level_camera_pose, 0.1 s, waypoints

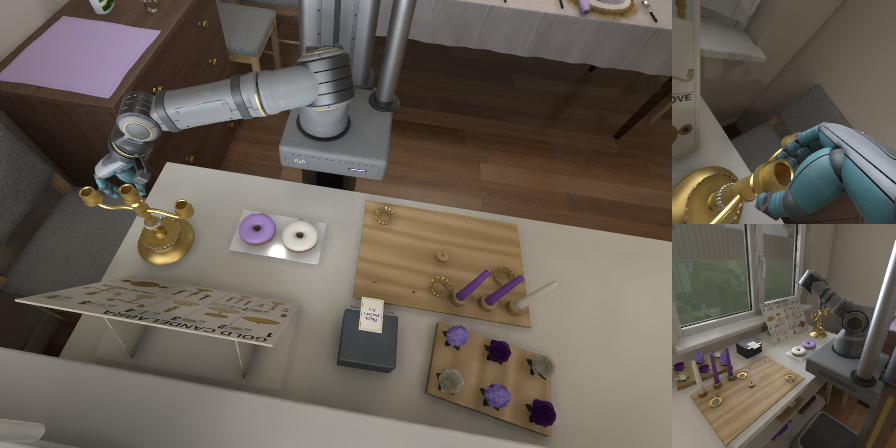R -405 597 426, 1 100 0, -100 1 -6, 39, tips 13 14 105, 18 65 106, 3 65 105. Base. Camera 1597, 4 86 52, 100 -5 0
R399649356501600500400501494039t500500500i500500500m500500500 B500500500

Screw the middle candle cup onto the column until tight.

R399649357501600500427501432039m500501500 B500501500
